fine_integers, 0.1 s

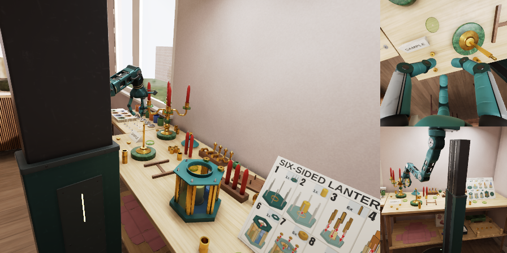R 274 -451 219, 0 0 -100, -57 82 0, 36, tips 0 -26 153, 23 13 152, -23 13 153. Base. Camera -698 136 544, 65 -69 -33, -70 -71 9
27390,-45149,21892,-9322,29989,7,3616,0,-2581,15261,2293,1324,15225,-2326,1343,15284,0,0,0

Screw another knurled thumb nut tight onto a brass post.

28928,-43450,20279,-10621,29553,10,4047,0,-2881,15261,2493,1424,15225,-2426,1443,15284,0,0,0
